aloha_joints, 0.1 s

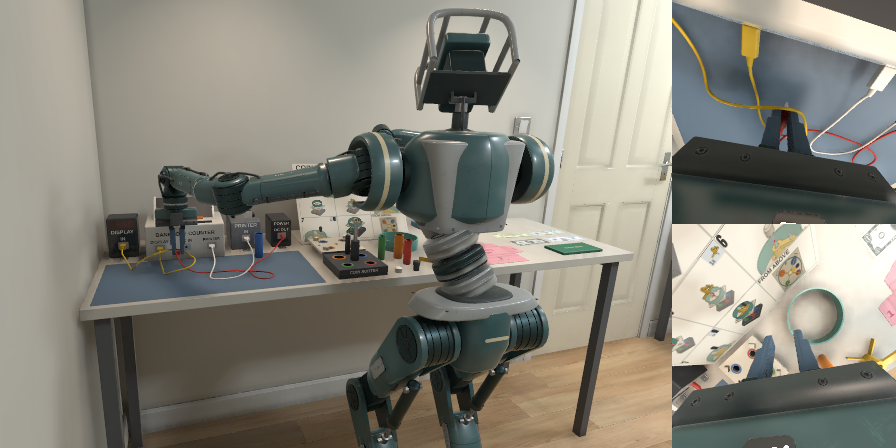R joints 95 13 -85 91 -100 100 -74, 483 -18 184, 23 -13 -96, -49 -87 0, 28. L joints 52 71 -42 55 72 -97 -22, 403 645 58, -10 1 -100, -1 -100 0, 11. Torso joints 328. Base. Camera -909 644 460, 91 -33 -24, -33 -94 3
[0.900, 1.231, -0.741, 0.952, 1.252, -1.688, -0.383, 0.10, 1.662, 0.228, -1.486, 1.585, -1.738, 1.748, -1.296, 0.25, 0.328, 0.000, 0.000, 0.000]

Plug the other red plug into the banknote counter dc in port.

[0.884, 1.238, -0.733, 0.963, 1.267, -1.666, -0.378, 0.00, 1.662, 0.228, -1.486, 1.585, -1.738, 1.748, -1.296, 0.25, 0.328, 0.000, 0.000, 0.000]
